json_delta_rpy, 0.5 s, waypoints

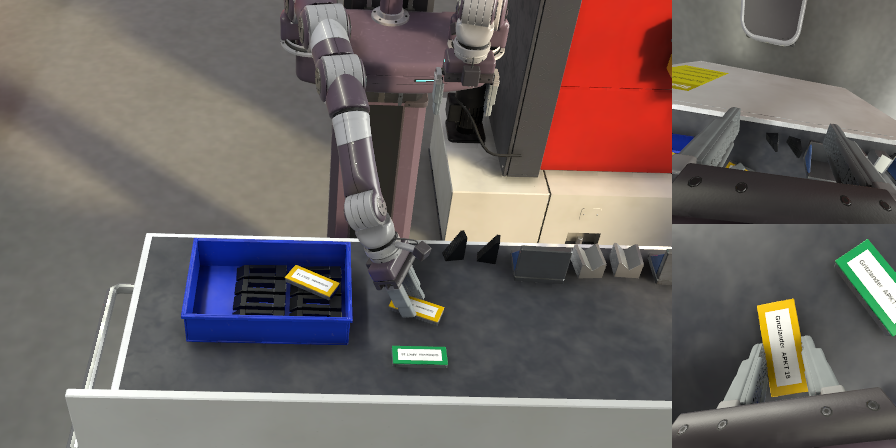R 657 23 951, 20 45 -87, 91 -40 0, 39. L 327 126 1182, 0 0 -100, 0 100 0, 94. Camera 1826 -180 2198, -74 3 -67, 1 100 4

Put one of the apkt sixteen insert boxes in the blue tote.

{"right": {"position": {"x": 0.1, "y": -1.0, "z": 23.1}, "rotation": {"roll": 0.1, "pitch": -0.3, "yaw": -0.7}, "grip": 0.36}, "left": {"position": {"x": 0.1, "y": 0.1, "z": 0.0}, "rotation": {"roll": 0.0, "pitch": -0.1, "yaw": 0.0}}}
